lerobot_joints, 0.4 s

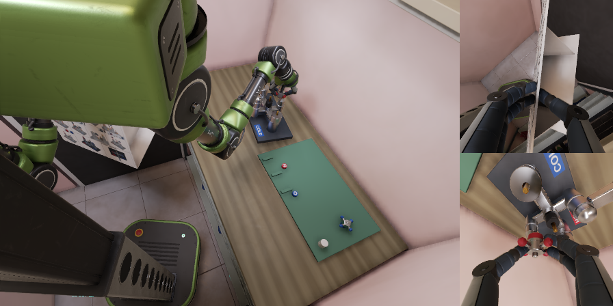R joints 29 25 93 -34 -84 -103, 601 -564 1039, 39 -12 -91, 24 97 -2, 25, tips 0 -20 144, 12 20 145, -12 24 146. L joints -8 -4 142 -5 -103 160, 406 223 1072, -4 29 -96, 94 -32 -13, 0, tips 0 7 144, 12 -6 146, -12 -7 146. Torso joints 702. Base. Camera -175 -321 1671, 56 -4 -82, 5 -100 8
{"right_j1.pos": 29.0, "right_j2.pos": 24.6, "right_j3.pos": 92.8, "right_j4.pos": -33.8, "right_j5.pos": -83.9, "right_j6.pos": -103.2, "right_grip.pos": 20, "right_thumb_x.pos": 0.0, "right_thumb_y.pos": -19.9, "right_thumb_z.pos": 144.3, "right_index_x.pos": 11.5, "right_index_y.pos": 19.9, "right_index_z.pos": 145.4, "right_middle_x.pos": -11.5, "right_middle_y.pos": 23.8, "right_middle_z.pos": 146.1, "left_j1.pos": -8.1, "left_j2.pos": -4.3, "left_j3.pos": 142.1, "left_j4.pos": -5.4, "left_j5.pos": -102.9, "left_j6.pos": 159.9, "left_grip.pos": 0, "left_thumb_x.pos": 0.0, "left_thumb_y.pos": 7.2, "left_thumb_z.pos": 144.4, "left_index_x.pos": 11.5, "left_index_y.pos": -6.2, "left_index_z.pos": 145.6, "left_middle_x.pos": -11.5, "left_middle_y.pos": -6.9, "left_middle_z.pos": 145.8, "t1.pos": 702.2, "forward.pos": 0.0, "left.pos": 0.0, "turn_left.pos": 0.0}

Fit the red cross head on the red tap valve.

{"right_j1.pos": 18.2, "right_j2.pos": 33.5, "right_j3.pos": 75.6, "right_j4.pos": -43.9, "right_j5.pos": -85.7, "right_j6.pos": -81.6, "right_grip.pos": 3, "right_thumb_x.pos": 0.0, "right_thumb_y.pos": -3.4, "right_thumb_z.pos": 138.3, "right_index_x.pos": 11.5, "right_index_y.pos": 7.6, "right_index_z.pos": 141.6, "right_middle_x.pos": -11.5, "right_middle_y.pos": 6.9, "right_middle_z.pos": 140.6, "left_j1.pos": -8.2, "left_j2.pos": -4.3, "left_j3.pos": 142.3, "left_j4.pos": -5.4, "left_j5.pos": -103.1, "left_j6.pos": 159.9, "left_grip.pos": 0, "left_thumb_x.pos": 0.0, "left_thumb_y.pos": -17.3, "left_thumb_z.pos": 129.9, "left_index_x.pos": 11.5, "left_index_y.pos": 15.9, "left_index_z.pos": 132.5, "left_middle_x.pos": -11.5, "left_middle_y.pos": 16.6, "left_middle_z.pos": 132.4, "t1.pos": 702.4, "forward.pos": 0.1, "left.pos": -0.1, "turn_left.pos": 0.0}
